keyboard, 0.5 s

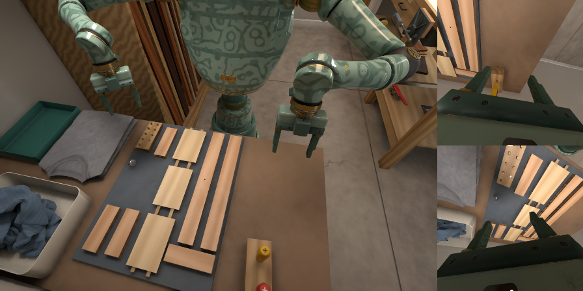R -326 505 542, 9 97 -24, 93 0 37, 80. L 184 502 354, -6 96 -26, 98 0 -22, 80. Base. Camera 1569, -3 80 60, 100 3 0

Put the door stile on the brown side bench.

R> f48 L> f48 s1
